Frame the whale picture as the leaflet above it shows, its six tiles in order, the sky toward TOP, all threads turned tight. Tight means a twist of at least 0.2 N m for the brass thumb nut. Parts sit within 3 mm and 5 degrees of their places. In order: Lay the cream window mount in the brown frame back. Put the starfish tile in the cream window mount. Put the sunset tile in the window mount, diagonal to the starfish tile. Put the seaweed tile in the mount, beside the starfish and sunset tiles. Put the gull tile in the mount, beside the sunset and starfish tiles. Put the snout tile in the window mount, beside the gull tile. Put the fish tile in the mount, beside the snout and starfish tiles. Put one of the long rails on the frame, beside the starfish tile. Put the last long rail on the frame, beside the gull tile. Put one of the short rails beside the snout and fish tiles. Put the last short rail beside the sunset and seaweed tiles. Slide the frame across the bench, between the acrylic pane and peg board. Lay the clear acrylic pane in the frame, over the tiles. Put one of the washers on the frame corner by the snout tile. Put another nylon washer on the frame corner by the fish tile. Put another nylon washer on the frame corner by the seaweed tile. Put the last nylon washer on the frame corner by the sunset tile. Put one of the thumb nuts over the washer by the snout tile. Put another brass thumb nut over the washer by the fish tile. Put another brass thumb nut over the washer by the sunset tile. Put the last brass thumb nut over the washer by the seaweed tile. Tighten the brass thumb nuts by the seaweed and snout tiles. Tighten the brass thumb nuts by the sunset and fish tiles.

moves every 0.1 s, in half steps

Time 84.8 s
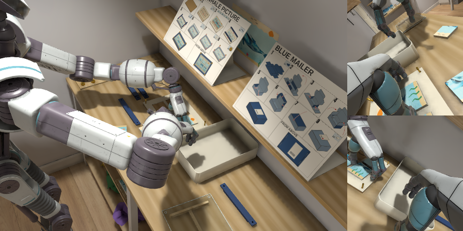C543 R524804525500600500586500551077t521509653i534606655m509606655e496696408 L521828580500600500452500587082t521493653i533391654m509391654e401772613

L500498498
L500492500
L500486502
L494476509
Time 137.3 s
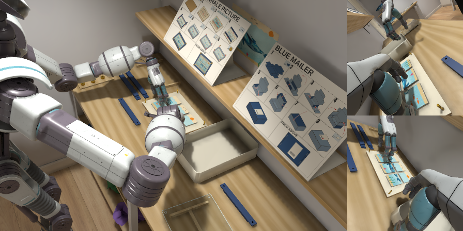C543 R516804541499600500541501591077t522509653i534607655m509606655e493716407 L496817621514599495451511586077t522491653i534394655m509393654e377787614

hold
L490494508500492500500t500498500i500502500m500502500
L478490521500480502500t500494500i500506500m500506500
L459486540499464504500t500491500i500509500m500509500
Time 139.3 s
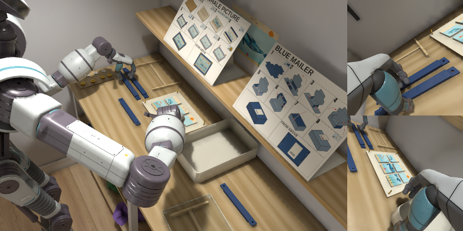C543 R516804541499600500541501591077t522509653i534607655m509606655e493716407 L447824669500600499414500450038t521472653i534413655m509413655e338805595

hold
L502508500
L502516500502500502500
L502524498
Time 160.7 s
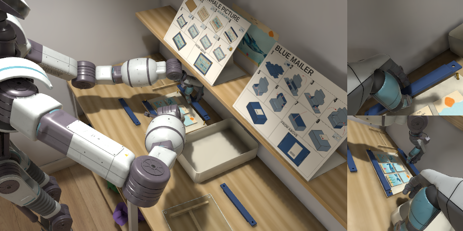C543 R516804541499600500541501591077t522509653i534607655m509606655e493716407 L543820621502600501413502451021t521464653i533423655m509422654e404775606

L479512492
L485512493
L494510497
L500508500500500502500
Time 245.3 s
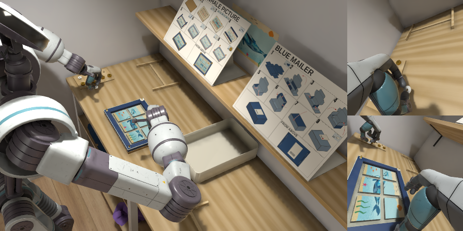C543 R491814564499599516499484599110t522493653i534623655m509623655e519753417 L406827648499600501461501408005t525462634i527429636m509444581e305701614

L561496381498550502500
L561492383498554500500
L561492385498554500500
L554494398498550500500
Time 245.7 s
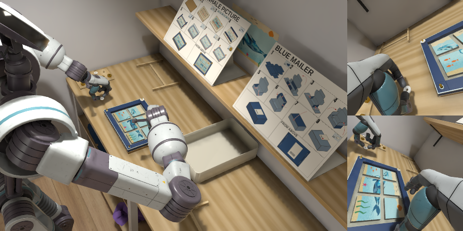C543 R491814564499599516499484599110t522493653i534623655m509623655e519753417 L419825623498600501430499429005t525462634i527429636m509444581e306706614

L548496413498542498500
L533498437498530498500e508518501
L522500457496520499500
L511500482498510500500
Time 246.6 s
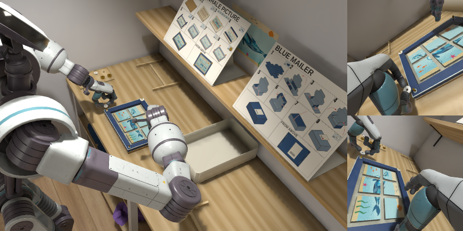C543 R491814564499599516499484599110t522493653i534623655m509623655e519753417 L427825608499600501414499449005t525462634i527429636m509444581e307711614

L506502489
L509504485
L506506487
L503508492
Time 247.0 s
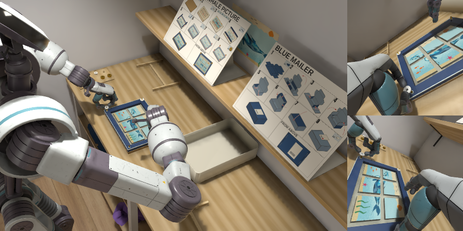C543 R491814564499599516499484599110t522493653i534623655m509623655e519753417 L428825605499600501414499449005t525462634i527429636m509444581e308714613

L502508498
L500504500
hold
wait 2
L500502500
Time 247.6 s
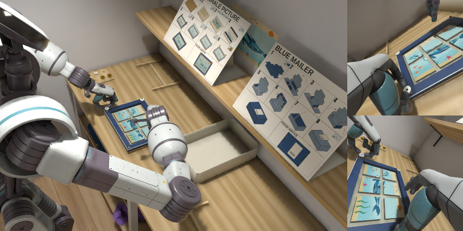C543 R491814564499599516499484599110t522493653i534623655m509623655e519753417 L428826605499600501414499449005t525462634i527429636m509444581e308715613

L500504500
L500506500
L500506500
L500506500
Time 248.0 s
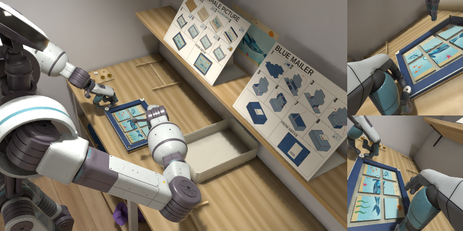C543 R491814564499599516499484599110t522493653i534623655m509623655e519753417 L428827605499600501414499449005t525462634i527429636m509444581e308716613

hold
L502502500
hold
hold
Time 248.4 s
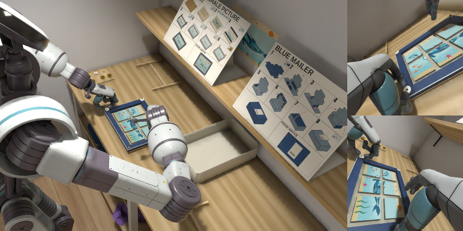C543 R491814564499599516499484599110t522493653i534623655m509623655e519753417 L428828605499600501414499449005t525462634i527429636m509444581e308716613

hold
L500504500
L500506500
L500508500
L500506500t500496498i501504498
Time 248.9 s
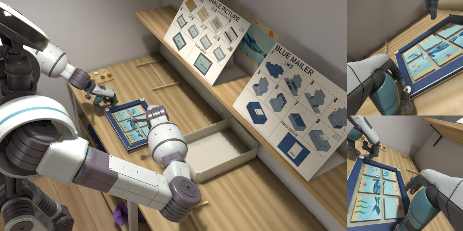C543 R491814564499599516499484599110t522493653i534623655m509623655e519753417 L428829605499600501414499449005t525462634i527429636m509444581e308717613

Lt500499499i500501499
Lt500501500i500499500
hold
Lt500502500i500498500
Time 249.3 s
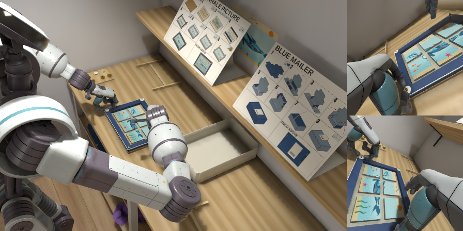C543 R491814564499599516499484599110t522493653i534623655m509623655e519753417 L428829605499600501414499449006t525462634i527428636m509444581e308718613

Lt500503500i499495500m500501504
Lt500505500i499491499m500501507
Lt500503499m500501509
Lt500501500m500500507
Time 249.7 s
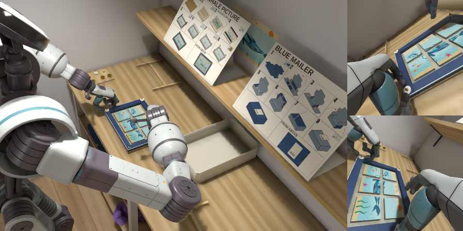C543 R491814564499599516499484599110t522493653i534623655m509623655e519753417 L428829605499600501414499449013t525467634i526420635m509446588e308718613

Lt500498500m500500505
hold
L500494500
L500484500
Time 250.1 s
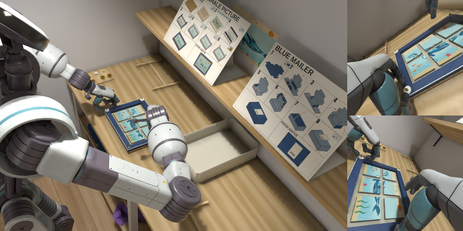C543 R491814564499599516499484599110t522493653i534623655m509623655e519753417 L428829605499600501414499449012t524465634i526419635m509446592e308717613

L500468500
L500458498
L498456498
L498462500
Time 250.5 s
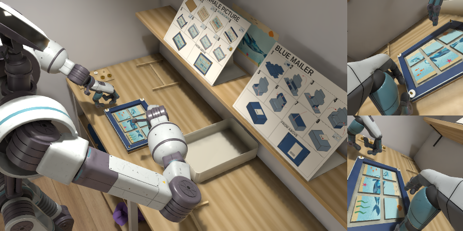C543 R491814564499599516499484599110t522493653i534623655m509623655e519753417 L428821605499600501414500449012t524465634i526419635m509446592e307711614

L500478500
hold
hold
L500500502
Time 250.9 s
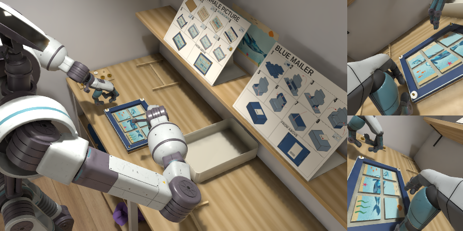C543 R491814564499599516499484599110t522493653i534623655m509623655e519753417 L428818605499600501414499449012t524465634i526419635m509446592e307709614

hold
hold
R510490488500504500500 L489502514500494500500t499503500i499497500
R525478472498510502500e509482473 L474504534500484500500
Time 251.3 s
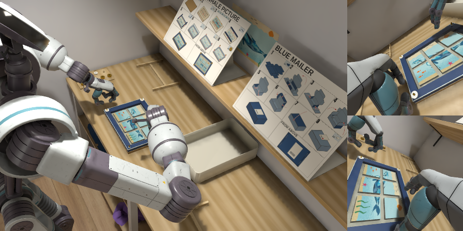C543 R492813563499599516500484599110t522493653i534623655m509623655e519753416 L427819606499600501415499447013t524465634i526418635m509446592e307708614

R545462449494518501500 L455506559500472500500t500503500
R563454430490524500500 L440508579500460500500
R576460416488528500500 L427512593500454500500i500499500
R583468409486532502500e511462427 L424512600500450500500
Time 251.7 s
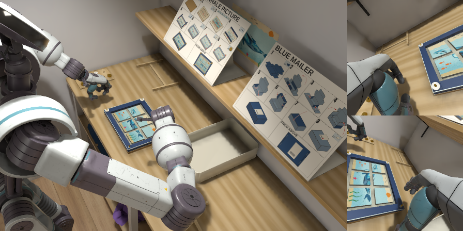C543 R504805549501599510516490598110t522493653i534623655m509623655e521747404 L416820622499600500432500427017t524468634i525416635m509446592e305697614

R583484409486532502500e506464430 L421514604500448500500
R578496416487530502500e501472435 L421514604502450500500
R558506435489524502500 L421514604502454502500
R540506458493516503500 L421512604502460502500
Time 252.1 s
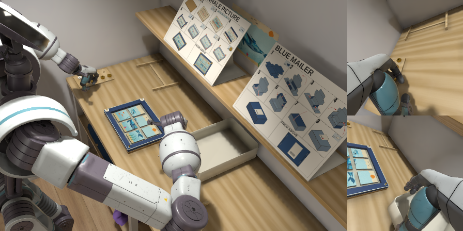C543 R520803531500600502537498593110t522493653i534623655m509623655e521741390 L399823644500600500462500407017t524468634i525415635m509446592e305689614

R520502479 L421512606502472500500
R505502495498502500500 L423514604500484500500
L426514599500492502500
R500500502 L432510590
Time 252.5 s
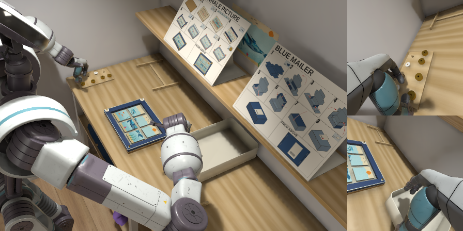C543 R522804528500600500540500591110t522493653i534623655m509623655e521740388 L383826666499600499476499403017t524468634i525415635m509446592e305685614

L448508566
L468504543
L484502522
L495500507502500500500
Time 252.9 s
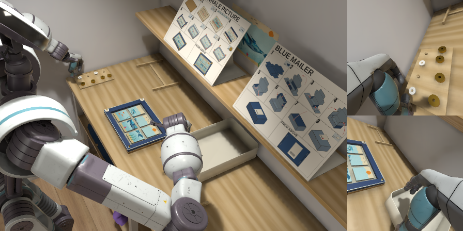C543 R522804528500600500540500591110t522493653i534623655m509623655e521740388 L374827676499600499476499403017t524468634i525415635m509446592e305684614

hold
hold
L508510501
L514520502
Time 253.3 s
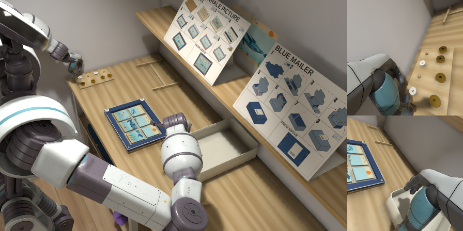C543 R522804528500600500540500592110t522493653i534623655m509623655e521740388 L375827677499600500476500403017t524468634i525415635m509446592e305685614

L514528502
L510528502
L506526501
L502518500
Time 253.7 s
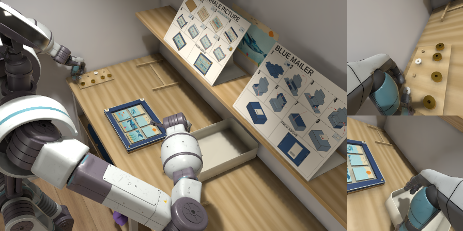C543 R522804528500600500540500592110t522493653i534623655m509623655e521740388 L377833677499600500476500403017t524468634i525415635m509446592e305692614

L500510500
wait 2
Lt500498500i500502500
Lt500495500i501505500
hold
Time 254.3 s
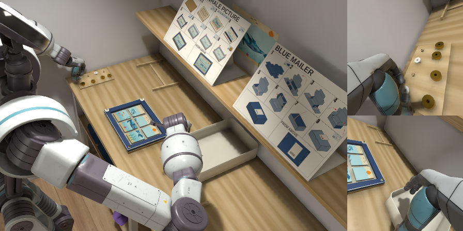C543 R522804528500600500540500591110t522493653i534623655m509623655e521740388 L377834677499600500476500403016t524467634i525416635m509446592e305694614

Li501505500
Li500505500
Li500505500
Lt499498500i500505500
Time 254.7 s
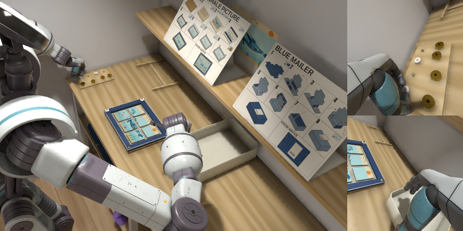C543 R522804528500600500540500591110t522493653i534623655m509623655e521740388 L377834677499600500476500403008t524463634i526423635m509446592e305694614

Lt500497500i501505500
Lt500501500i501505500
Lt500500499i500501499
Lt500498498i500502498m500500499
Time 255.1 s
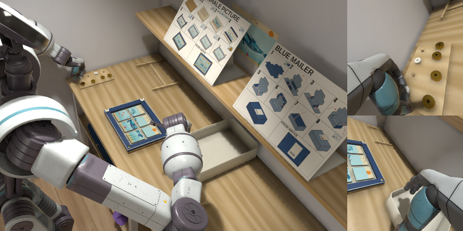C543 R522804528500600500540500591110t522493653i534623655m509623655e521740388 L377834677499600500476500403006t524463634i527428636m509446592e305694614

Lm500501496
Lt500497499i500502500
Lm500500496
Lm500500496
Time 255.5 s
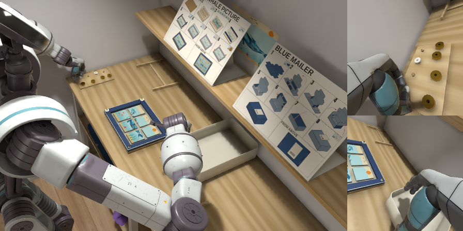C543 R522804528500600500540500591110t522493653i534623655m509623655e521740388 L377834677499600500476500403005t524462633i527427635m509446589e305694614

Lt500496499
Lm500500497
Li501503499m500499498
Lm500499498
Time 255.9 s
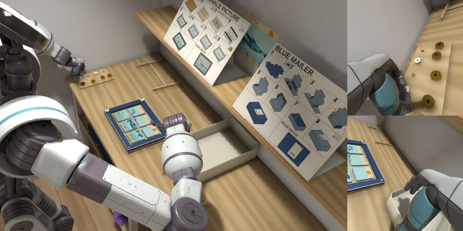C543 R522804528500600500540500591110t522493653i534623655m509623655e521740388 L377834677499600500476500403005t524462633i527427636m509446585e305694614

L500500500
L500496500
L500490500t501496499m500500499
L500484500i500503498
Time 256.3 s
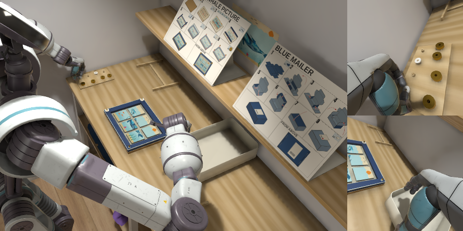C543 R522804528500600500540500591110t522493653i534623655m509623655e521740388 L377833677499600500476500403005t524461633i527427636m509445583e305692614

L500480500m500500499
L500480498500502500500
L500486500
Lm500500499
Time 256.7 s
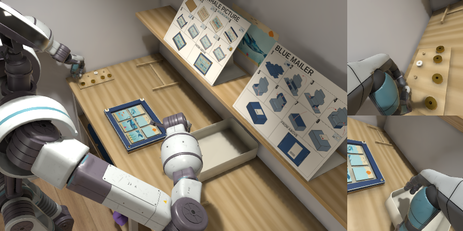C543 R522804528500600500540500591110t522493653i534623655m509623655e521740388 L377829677499600500475500403005t524461633i527427635m509445583e305688614

Li501504498
hold
Lm500500499
L505498493500502500500
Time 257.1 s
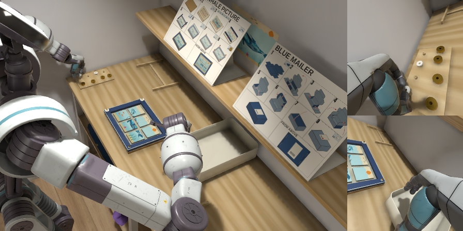C543 R522804528500600500540500591110t522493653i534623655m509623655e521740388 L377829677499600500475500403005t524461633i527427635m509445582e305688614

L511494482500506500500
L524490466500512500500
L536486445500518500500
L550482425500524500500
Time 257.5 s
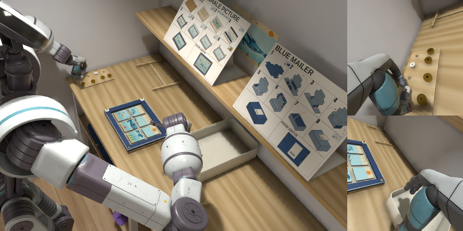C543 R522804528500600500540500591110t522493653i534623655m509623655e521740388 L381828672499600500470500405005t524461633i527427635m509445581e305686614

L560478411500530500500
L568478400500534500500
L569480396498536500500
L569482394498536500500
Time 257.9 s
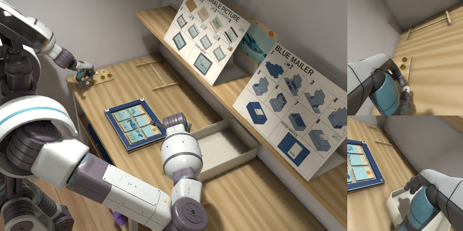C543 R522804528500600500540500591110t522493653i534623655m509623655e521740388 L395823649499600501446500416005t524461633i527427635m509445581e305684614

L569482394498536500500
L571486395498536500500
L571488397498536500500
L571490395498536500500
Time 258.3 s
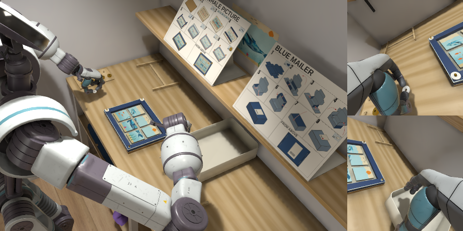C543 R522804528500600500540500591110t522493653i534623655m509623655e521740388 L408820630498600501428500430005t524461633i527427635m509445581e305689614

L571492395498536498500
L571496395498536498500
L571498395498536500500
L571500395500536500500
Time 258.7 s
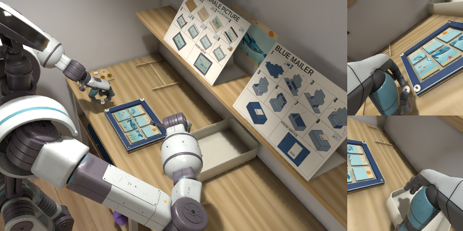C543 R522804528500600500540500591110t522493653i534623655m509623655e521740388 L425819604499600501411499455005t524461633i527427635m509445581e306704614

L571502397500536500500
L571506395498536500500
L571506397498536500500
L571508397498536500500e552600491
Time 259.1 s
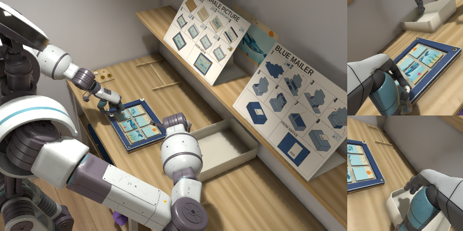C543 R522804528500600500540500591110t522493653i534623655m509623655e521740388 L440820582499600501402499480005t524461633i527427635m509445581e312728612

L571510395500536500500e565596489
L571514395500536498500
L571514397498536500500
L563518405498534500500
